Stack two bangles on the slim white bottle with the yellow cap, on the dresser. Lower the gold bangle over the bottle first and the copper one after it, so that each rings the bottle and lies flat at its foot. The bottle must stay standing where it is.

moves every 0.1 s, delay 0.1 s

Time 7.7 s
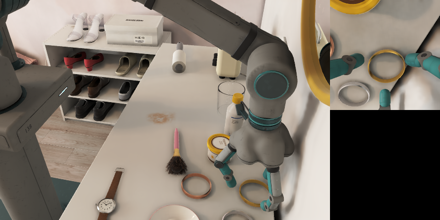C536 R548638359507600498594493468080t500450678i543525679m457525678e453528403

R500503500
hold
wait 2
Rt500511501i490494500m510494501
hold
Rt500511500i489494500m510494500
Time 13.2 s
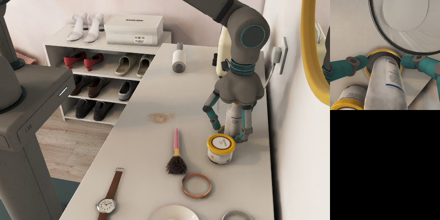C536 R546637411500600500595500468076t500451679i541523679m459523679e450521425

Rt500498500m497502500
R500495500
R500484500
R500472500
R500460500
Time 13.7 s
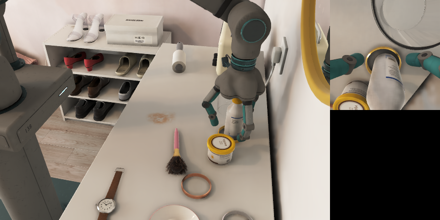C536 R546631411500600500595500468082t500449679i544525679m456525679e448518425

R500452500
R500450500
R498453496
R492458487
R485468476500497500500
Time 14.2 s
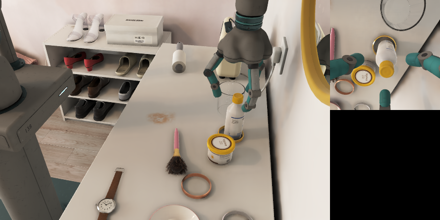C536 R544605408500600500595500468082t500449679i544525679m456525679e441509424

R478486466500491500500
R474502461500485501500
R474511461500483501500
R475516462499483501500
R476522463499482501500
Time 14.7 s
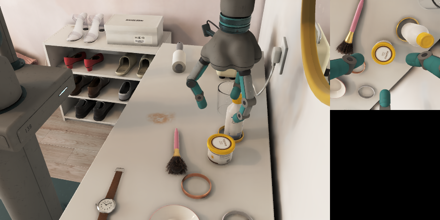C536 R530606388500600500600500494082t500449679i544525679m456525679e432503417

R477525464500482500500
R478528466500483500500
R479530468499483500500
R481533471499483500500
R486532478499486500500
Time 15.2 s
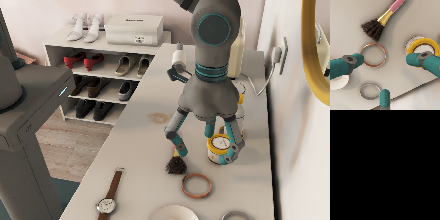C536 R518622369500600501596500528082t500449679i544525679m456525679e431504410

R491527487499493500500
R496518494
R499508498
R500502500500500500500
R500499500
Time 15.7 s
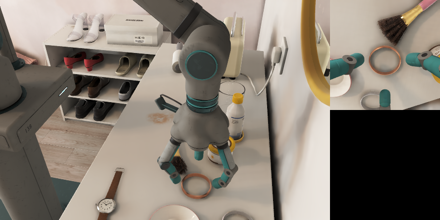C536 R516631366500600500594500535082t500449679i544525679m456525679e433507408

hold
hold
R500508500
R500516499
R499518499
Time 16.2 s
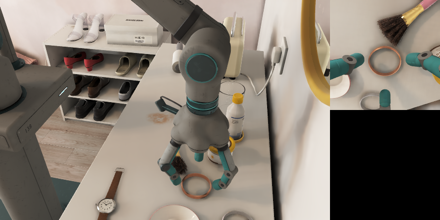C536 R516634365500600500594500535082t500449679i544525679m456525679e434508407

R500514500
R500510500
R500506500
hold
hold
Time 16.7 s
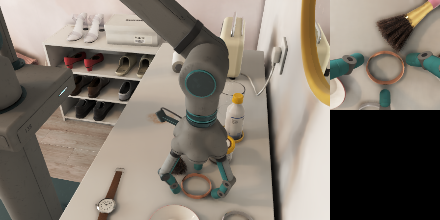C536 R516639365500600500594500535082t500449679i544525679m456525679e436510407

hold
R500500500t500513500i489494500m510494500
hold
Rt500513500i489494500m510494500
Rt500501499i499499499m503498500
Rt500505498i494496497m505497498
hold
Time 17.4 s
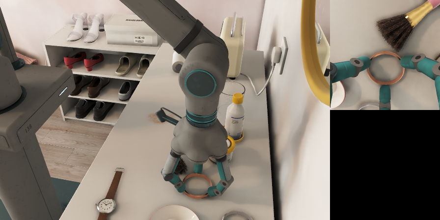C536 R516639365500600500594500535061t500461679i535520679m465520679e436510407

Rt500507499i492496498m507496498
Rt500505498i493496498m506497498
Rt500505499i492496498m507496498
Ri491495497m508496497
Rt500505498i490495497m509495497
R499495500t500506498i489494496m510495496
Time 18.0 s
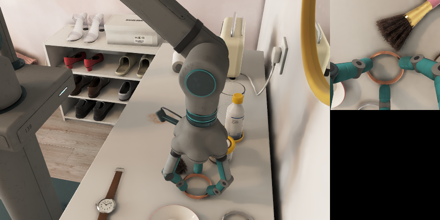C536 R516639365500600500594500535053t500466678i533519678m467518678e436510407

R499484500t500507497i488493495m511494495
R502470501500502500500t500508497i487493495m513494495
R503459504500505500500
R507456512500508500500t500510496i485492494m515493494
R514460521500513500500t500511496i485491493m516493494
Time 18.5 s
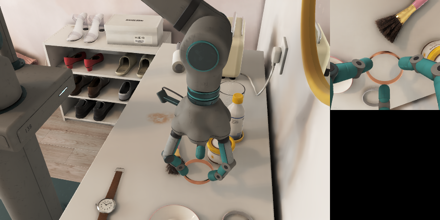C536 R517622368501600500596499528053t500466678i532518678m467517678e430504410

R519466529500516501500t500512495i484491492m517492493
R521472533500517501500i483490492m518492492
R523476536500517500500
R524478537501516500500
R525481538501516500500
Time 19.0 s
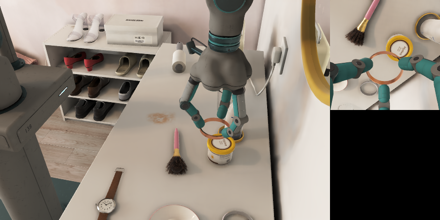C536 R530606386500600500600500496053t500466678i531519678m466517678e432503417

R525484539501517500500
R525486539500516500500
R525488538500514500500
R521492533501510500500
R516495524501504499500
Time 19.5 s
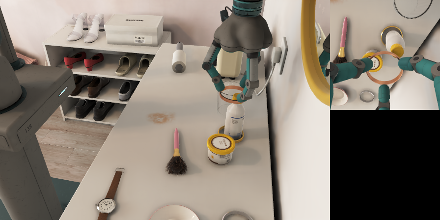C536 R543599407499600500595501468053t500466678i531519678m466517678e440508424

R509498514
R504499506
R501499501
hold
hold
R500514500
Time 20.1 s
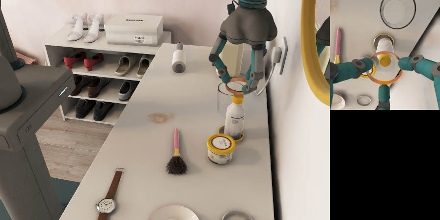C536 R546598411500600500595500468053t500466678i531519678m466517678e441509425

R499530500
R498542501
R500546501
R500549500
R499546500
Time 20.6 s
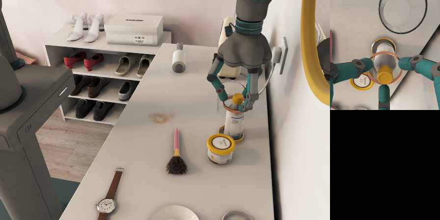C536 R546618411500600500595500468053t500466678i531519678m466517678e446515426

R499537500
R500529500
R501518500
R499511500
hold
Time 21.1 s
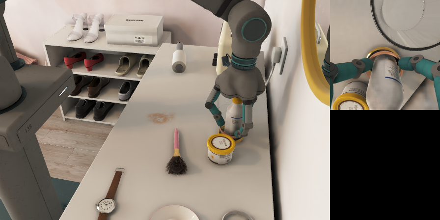C536 R546635411500600500595500468053t500466678i531519678m466517678e449520426

R500500500
hold
hold
R500500500
R500501500t500506497i490494495m512495495
Rt500493500i502501499m500502499
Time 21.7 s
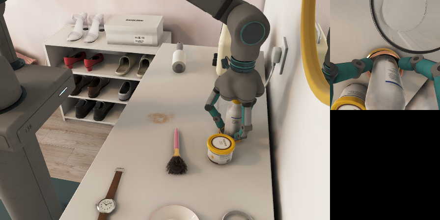C536 R546636411500600500595500468053t500466678i531519678m466517678e449520426

Rt500485501i511506501m491507501
Rt500484501i513508501m489509501
Rt500489501i511506501m490507501
hold
R500497500t500499500i501501500
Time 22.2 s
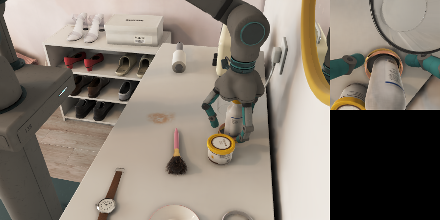C536 R546636411500600500595500468081t500449679i544525679m457525679e449520426

R500486500
R500472500
R500458500
R498450500m500499500
R491447502
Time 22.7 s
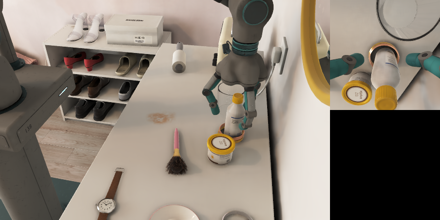C536 R545618411501600500595499468082t500449679i544526679m456526679e444514425

R480451505
R472457507
R468462508
R472471507
R480480504
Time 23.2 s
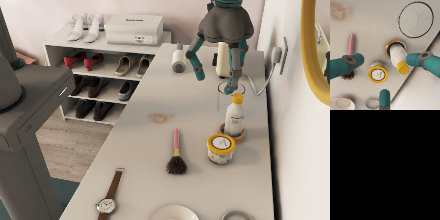C536 R531596415501600500595499468082t500449679i544526679m456525679e427499426

R489491502
hold
hold
hold
hold
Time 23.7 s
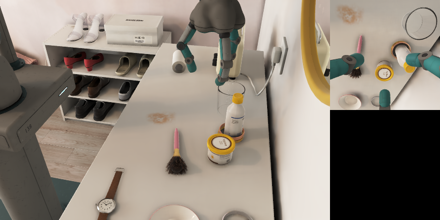C536 R529593415500600500595500468082t500449679i544526679m456525679e425498426

hold
hold
hold
hold
hold
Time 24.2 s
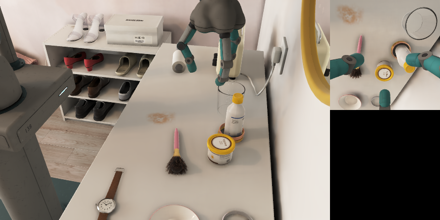C536 R529593415500600500595500468082t500449679i544526679m456525679e425498426

hold
hold
hold
hold
hold
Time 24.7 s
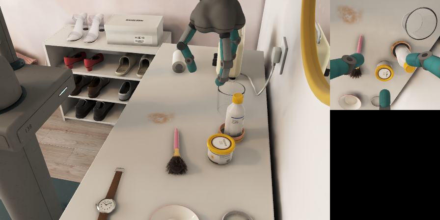C536 R529593415500600500595500468082t500449679i544526679m456525679e425498426

done
